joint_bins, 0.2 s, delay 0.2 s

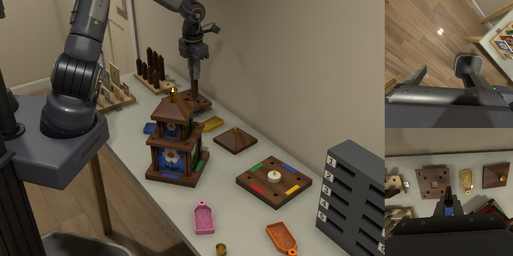R joints -19 43 -63 96 28 52 -13, 448 -395 172, 0 1 -100, -57 -82 -1, 17. L joints 6 8 -10 93 -19 74 -12, 400 383 334, 0 0 -100, 0 -100 0, 110. Torso joints 579. Base. Camera -856 -893 885, 77 30 -56, 34 -94 -4

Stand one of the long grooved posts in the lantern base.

152 114 128 131 121 126 102 18 128 128 128 128 128 128 128 255 128 128 128 128
